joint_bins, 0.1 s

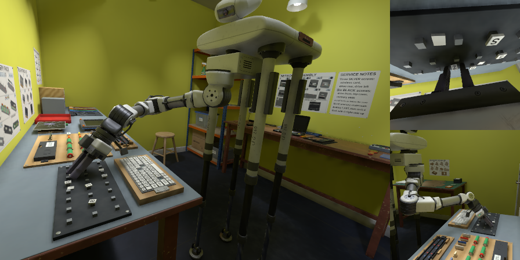R joints 67 77 -98 121 -137 60 52, 792 -7 17, 66 13 -74, -19 98 0, 24. Torso joints 607. Base. Camera 803 602 284, -59 -78 -21, -81 59 8

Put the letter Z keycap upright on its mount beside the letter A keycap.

128 128 128 128 128 128 128 23 128 128 128 128
